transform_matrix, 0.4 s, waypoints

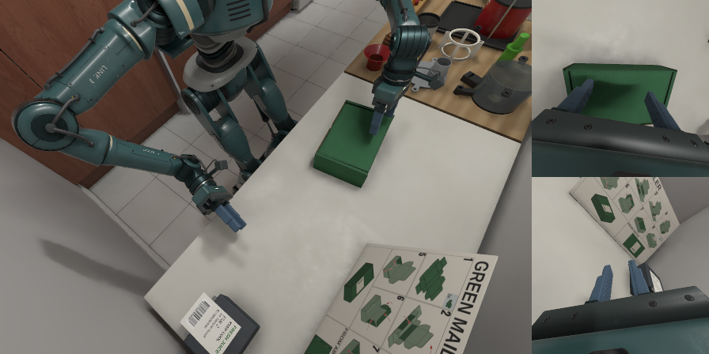R 377 -430 92, 97 -15 -20, 11 -48 87, 28. L 525 25 140, 11 -16 -98, -5 -99 16, 86. Base. Camera 599 -526 710, -35 35 -87, 79 61 -8
right matrix: 0.229 0.108 0.967 0.377 0.867 -0.475 -0.152 -0.430 0.443 0.873 -0.203 0.092; gripper: 0.028
left matrix: 0.992 -0.054 0.114 0.525 -0.035 -0.986 -0.164 0.025 0.121 0.158 -0.980 0.140; gripper: 0.086
base: 0.000 0.000 0.000

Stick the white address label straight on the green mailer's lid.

right matrix: 0.209 0.099 0.973 0.376 0.950 -0.258 -0.178 -0.525 0.233 0.961 -0.148 0.084
left matrix: 0.991 0.104 0.088 0.517 0.103 -0.995 0.012 0.017 0.089 -0.003 -0.996 0.157
